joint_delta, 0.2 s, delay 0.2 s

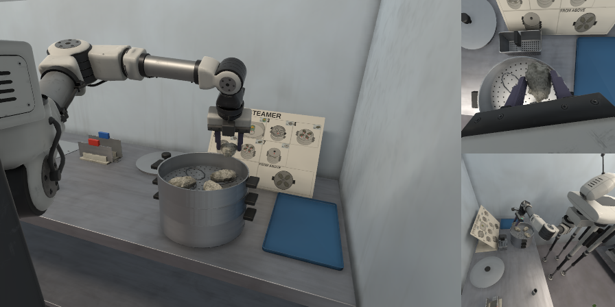R joints -34 110 84 116 95 89 -97, 715 -171 222, 42 10 -90, 24 -97 1, 48. Torso joints 622. Base. Camera 21 -374 483, 89 25 -37, 29 -95 6

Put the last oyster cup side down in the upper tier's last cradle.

R441519515529467562297490 B500500500
